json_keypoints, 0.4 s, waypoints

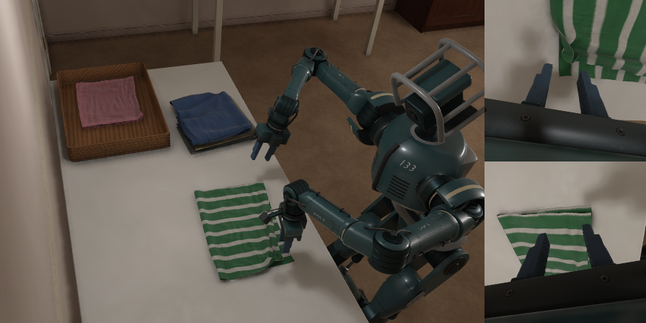R 404 -302 903, 31 0 -95, -95 0 -31, 45. L 459 42 866, 5 1 -100, -21 -98 -2, 34. Base. Camera 1008 939 2097, -30 -69 -66, -94 34 7
{"right": {"points": [366.7, -302.0, 1017.6, 434.6, -302.2, 913.4, 372.9, -302.4, 893.4]}, "left": {"points": [453.0, 41.0, 985.6, 453.2, 15.4, 865.2, 464.4, 68.7, 866.2]}, "base": [0.0, 0.0, 0.000]}

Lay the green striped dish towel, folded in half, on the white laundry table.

{"right": {"points": [366.7, -302.1, 1017.1, 434.6, -302.2, 912.9, 372.8, -302.4, 892.9]}, "left": {"points": [460.6, 38.2, 964.2, 460.4, 11.1, 844.1, 461.2, 65.6, 844.2]}, "base": [0.1, -0.2, 0.000]}
